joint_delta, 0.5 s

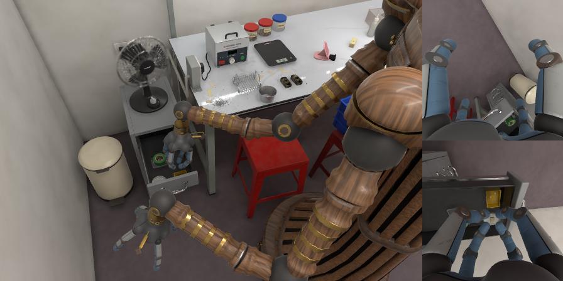R joints -47 40 51 62 -14 -84 -87, 743 98 99, 6 28 -96, -1 96 28, 26, tips 0 -23 179, 23 0 179, 0 23 179, -23 0 179. L joints 84 27 -81 104 19 -88 -125, 641 472 152, 31 13 -94, 56 77 29, 195, tips 0 110 179, 110 0 179, 0 -110 179, -110 0 179. Torso joints 275. Camera 193 795 1259, 31 -58 -76, -89 -45 -2

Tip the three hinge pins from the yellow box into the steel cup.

R555524479358488604505500t500500500i500500500m500501501r500500500
